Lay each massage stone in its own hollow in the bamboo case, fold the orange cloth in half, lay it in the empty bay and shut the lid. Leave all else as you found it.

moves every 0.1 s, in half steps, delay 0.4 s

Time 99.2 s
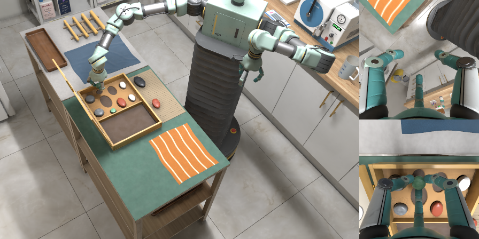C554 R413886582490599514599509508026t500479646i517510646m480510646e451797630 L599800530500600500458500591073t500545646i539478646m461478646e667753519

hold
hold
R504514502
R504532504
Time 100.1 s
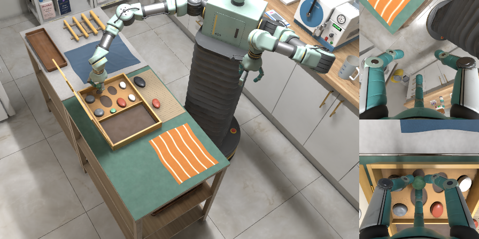C554 R414888582490598514599509508026t500479646i517510646m480510646e451798629 L599800530500600500458500591073t500545646i539478646m461478646e667753519

R504502500t500499500i501500500m499500500
Rt500498500i502501500m498501500
Rt500497500i502501500m497501500
Ri502501500m498501500
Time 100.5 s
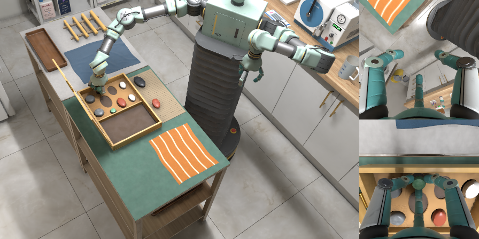C554 R414895583490598514599509508026t500479646i517510646m480510646e452802627 L599800530500600500458500591073t500545646i539478646m461478646e667753519

Rt500498500i503502500
Rt500498500m499501500
R504492502t500498501i502502501e500496490
R512470506500502500500e494478504
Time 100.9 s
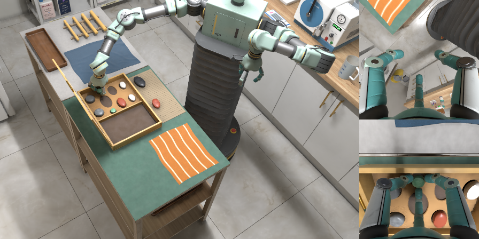C554 R414896582490599514599509508031t500477646i519511646m478512646e453803627 L599800530500600500458500591073t500545646i539478646m461478646e667753519

R524448511498504500500t500495501i505503501m496503501
R553438524494512500500t500487500i512507500m489507501
R583444537492518498500t500479500i519510500m482511501
R604460546492522496500m485509500
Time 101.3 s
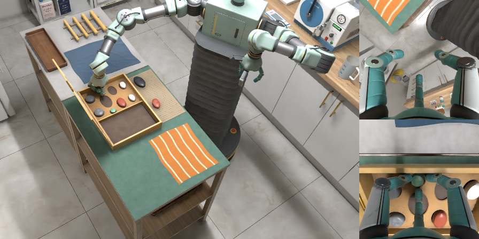C554 R414896582490599514599509508036t500474646i522513646m477513646e453803627 L599800530500600500458500591073t500545646i539478646m461478646e667753519

R614474548490524494500
R620488550490524494500
R620494550490524494500
R620500550490524496500
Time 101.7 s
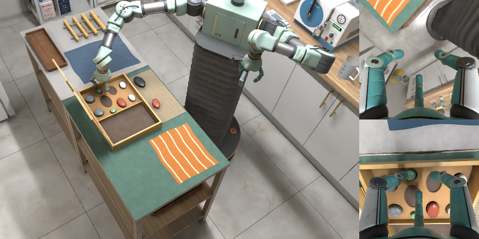C554 R421888585491599512600509503060t500461647i533519647m467519647e450795636 L599800530500600500458500591073t500545646i539478646m461478646e667753519

R620506550490524496500i500501500
R616514548490524496500
R610522546490524494500
R593526539492518494500
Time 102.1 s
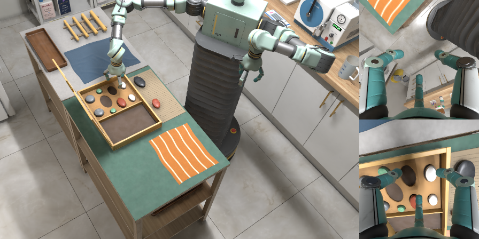C554 R441885594495600507599506489080t500452647i542524647m458524647e449793652 L599800530500600500458500591073t500545646i539478646m461478646e667753519

R573524531494512496500
R543516520
R522506509
R508500502500502500500
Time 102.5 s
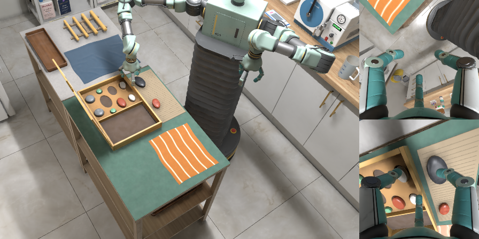C554 R460887602498600502597503474081t500452647i542524647m458524647e450794661 L599800530500600500458500591073t500545646i539478646m461478646e667753519

hold
hold
hold
R500512502
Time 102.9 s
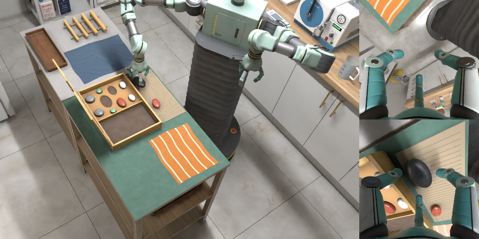C554 R469891605500600500595500469081t500452647i542524647m458524647e451795663 L599800530500600500458500591073t500545646i539478646m461478646e667753519

R500524502
R500534502502500498500
R500532500e497510476
R500526500
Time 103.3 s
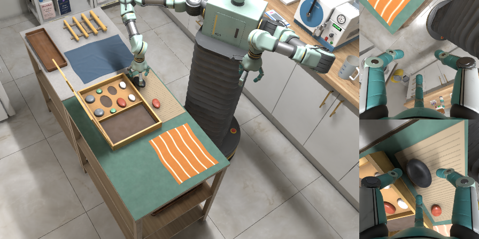C554 R469891605500600500595500469081t500452647i542524647m458524647e451795663 L599800530500600500458500591073t500545646i539478646m461478646e667753519

R500518500
R502510502
hold
hold
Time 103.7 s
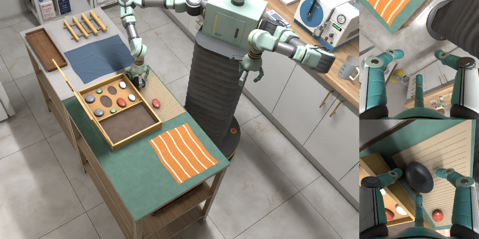C554 R469897605500600501595500469081t500452647i542524647m458524647e451797660 L599800530500600500458500591073t500545646i539478646m461478646e667753519

Rt500504500i497498500m504498500
Rt500512500i490494500m510494500
Rt500504499i495497499m505497499
Rt500502500i498499500m502499500
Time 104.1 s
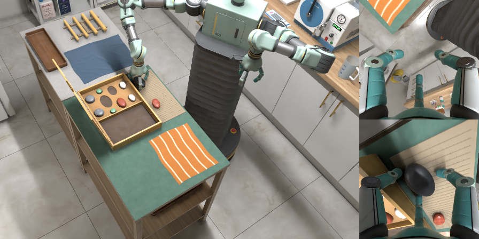C554 R469899605500600501595500469081t500452647i542524647m458524647e451798659 L599800530500600500458500591073t500545646i539478646m461478646e667753519

Rt500502500i499499500m501499500
Rt500507499i493496499m507496499
Rt500511498i488493497m513493497
Rt500513497i486492496m515492496
R502492500
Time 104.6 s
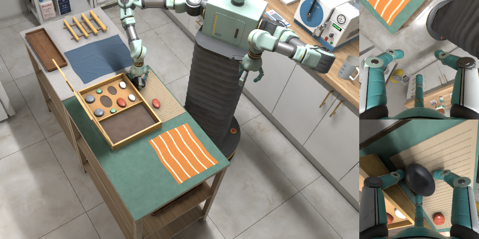C554 R469899605500600501595500469068t500458647i536521646m463521647e451798659 L599800530500600500458500591073t500545646i539478646m461478646e667753519

R502470500t500511497
R498440498
R490412492
R481398481500502500500t500510498
R457412458500504500500
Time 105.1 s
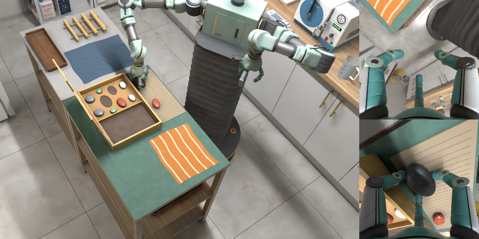C554 R469899605501600501595500469061t500461646i533520646m466519646e451798659 L599800530500600500458500591073t500545646i539478646m461478646e667753519

R436440440500506500500
R419468425500508500500
R411484417500508500500e491500426
R409492417500508502500e493502420
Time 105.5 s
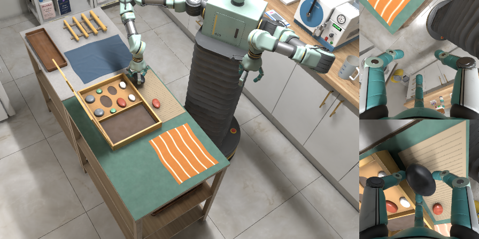C554 R467887604500600500595500468061t500462646i533520646m466519646e451794663 L599800530500600500458500591073t500545646i539478646m461478646e667753519

R409494417500508502500e495502412
R409498419498508502500e499506410
R411504419498508502500
R413514421500506502500
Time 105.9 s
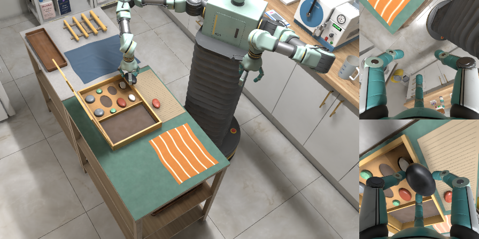C554 R454880593501600501593499464061t500462646i533520646m466519646e450792657 L599800530500600500458500591073t500545646i539478646m461478646e667753519

R419520425500506502500
R432524438500506502500
R450520452i487491496m514494496
R471512473
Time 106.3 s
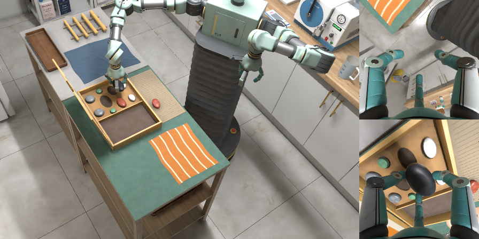C554 R438881578501600500592500460061t500462646i533520646m466519646e449793642 L599800530500600500458500591073t500545646i539478646m461478646e667753519

hold
hold
hold
hold
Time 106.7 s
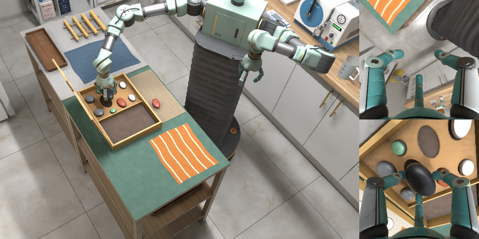C554 R426885566501600501590500457061t500462646i533520646m466519646e452798626 L599800530500600500458500591073t500545646i539478646m461478646e667753519

hold
R504510502500506500500
R504524504500512500500
R504534504500514500500
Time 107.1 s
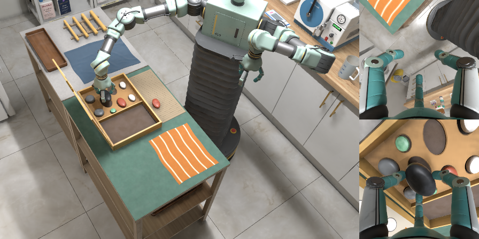C554 R424886565500600500590500457061t500461646i533519646m467519646e453799624 L599800530500600500458500591073t500545646i539478646m461478646e667753519

R504536504498512500500
R504532504498508500500
R504526502
R504518502
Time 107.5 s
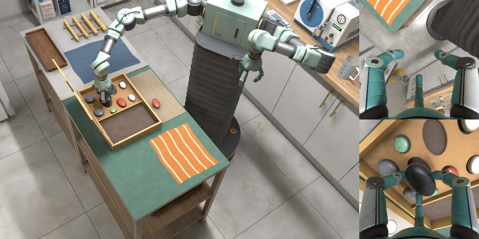C554 R424888565500600501589500455061t500461646i533519646m467519646e453800623 L599800530500600500457500591073t500545646i539478646m461478646e667753519

R504514500t500507499i490494498m510496498
Rt500503499i497498499m503499499
Rt500499500i501500500m499500500
R504496502t500498500i501501500m498501500
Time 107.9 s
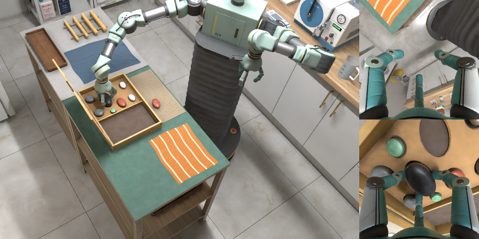C554 R424895565500600500586499449061t500461646i533519646m467519646e454804622 L599800530500600500458500591073t500545646i539478646m461478646e667753519

Rt500497500i502501500m497502500
Rt500496500i503502500m497502500
hold
Rm498501500
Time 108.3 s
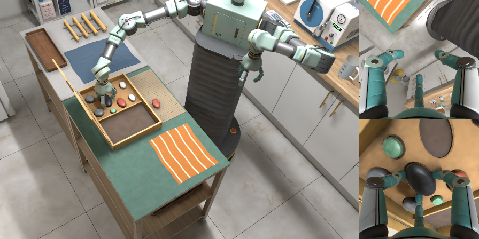C554 R424897565500600500586500450063t500461646i535520646m466519646e455806621 L599800530500600500458500591073t500545646i539478646m461478646e667753519

R504492502t500501500i500500501m500500501
R510466502t500504500i495497500m505497500
R520440501t500503500i498499500m502499500
R552430502t500505499i494497499m506497499
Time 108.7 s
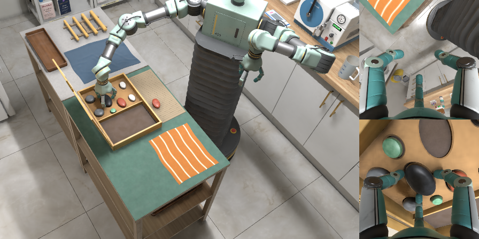C554 R424897565500600500586500450071t500456647i538522646m463521646e455806621 L599800530500600500458500591073t500545646i539478646m461478646e667753519

R588438501t500499500i501500500m499501500
R618458502t500499500i501501500
R632476503
R638490503
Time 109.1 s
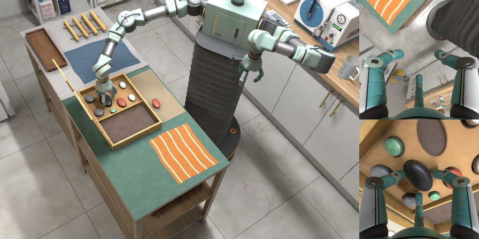C554 R426891565500600499586500450065t500459647i535520647m465520646e454803623 L599800530500600500458500591073t500545646i539478646m461478646e667753519

R638494501e500496492
R640496501
R638496501
R640496503
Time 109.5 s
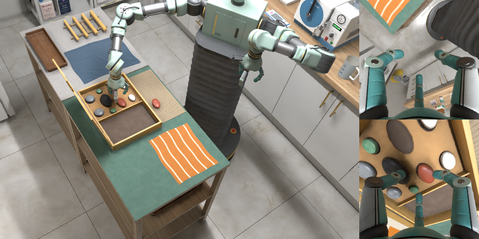C554 R445885565500600500586500450066t500459646i535521646m465520646e451797630 L599800530500600500458500591073t500545646i539478646m461478646e667753519

R638498503
R636506503
R628514503
R600528502e522530445
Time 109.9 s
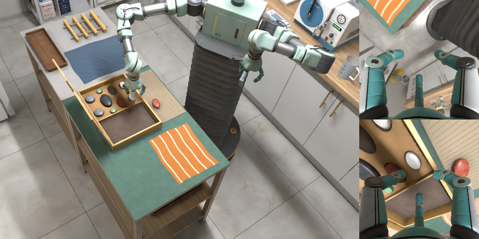C554 R468885565500600500586500450066t500459646i535521646m465521646e451797629 L599800530500600500458500591073t500545646i539478646m461478646e667753519

R568538502
R536530503
R516516503
hold
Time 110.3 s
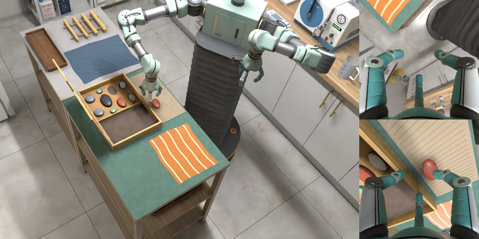C554 R490886566500600500586500449066t500459646i535521646m465521646e453801622 L599800530500600500458500591073t500545646i539478646m461478646e667753519

hold
hold
hold
hold
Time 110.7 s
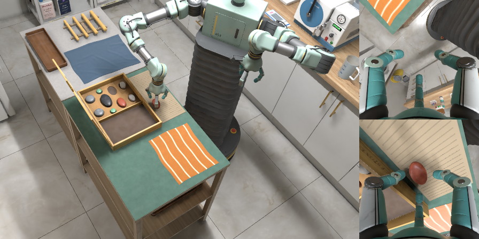C554 R496891566500600500586500449066t500459646i535521646m465521646e456805617 L599800530500600500458500591073t500545646i539478646m461478646e667753519

hold
R500498502
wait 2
R500512502
R498526502502498502500
R498534504
R498534504
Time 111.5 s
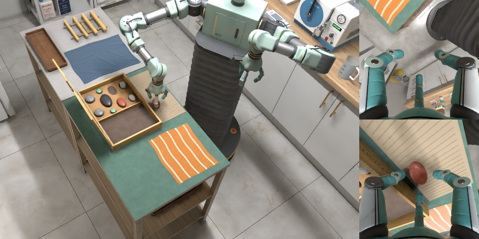C554 R496891565500600500586500450066t500459646i535521646m465521646e456805617 L599800530500600500458500591073t500545646i539478646m461478646e667753519

R498526502500500500500
R500520502
R500510502
hold
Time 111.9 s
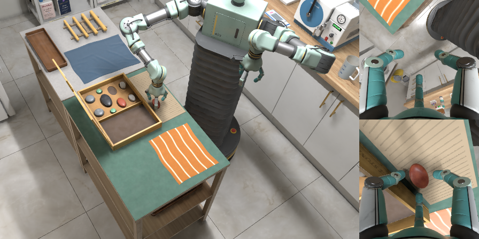C554 R496896566500600501587501450066t500459646i535521646m465521646e457807616 L599800530500600500458500591073t500545646i539478646m461478646e667753519

hold
Rt500504500i497498500m503498500
Rt500511500i490494500m510494500
Rt500506500i496497500m504498500
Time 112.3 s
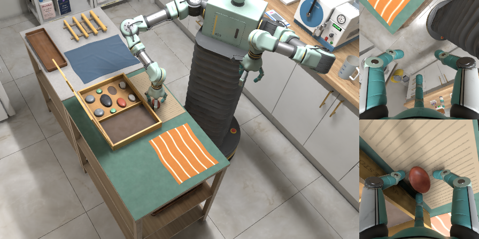C554 R496899566500600501587500450066t500459646i535521646m465521646e457809616 L599800530500600500458500591073t500545646i539478646m461478646e667753519

Rt500504499i495497499m505497499
Rt500506498i491495497m509494497
Rt500510497i487492495m514492495
R502492502i488493496
R500468502t500507498
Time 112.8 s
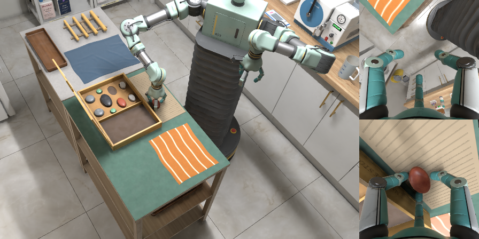C554 R495899566500600501587500450052t500467646i529517646m470517647e457809616 L599800530500600500458500591073t500545646i539478646m461478646e667753519

R496438502m511495497
R478414507500498500500m511496497
R455406514500494500500i488494496
R423426525500490500500e472440559
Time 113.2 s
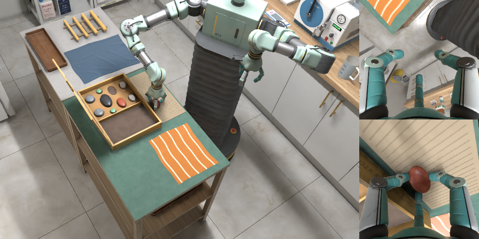C554 R496899566500600501587501450046t500469645i528515645m473515645e457809616 L599800530500600500458500591073t500545646i539478646m461478646e667753519

R399454532500488500500e476454569
R381478538500488500500e479466575
R375490540500488500500e485478570
R374496542500488500500e490484564
